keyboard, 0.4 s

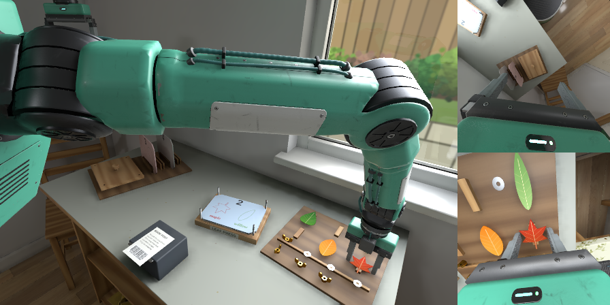R 381 589 504, 0 100 0, 75 0 -66, 56. L -470 73 854, 0 100 0, -100 0 -1, 110. Base. Camera 614, 1 45 90, 100 -1 0

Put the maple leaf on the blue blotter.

R> a7 r19 w4 q4 x1
